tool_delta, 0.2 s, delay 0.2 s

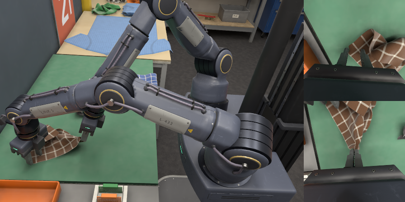R -194 644 597, -30 95 0, 0 0 100, 2. L -356 687 532, -10 99 4, 36 0 93, 34. Base. Camera 1443, 5 61 79, 100 -7 0

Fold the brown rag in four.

R500500500500500500498 L500500504500500500490 B500500500
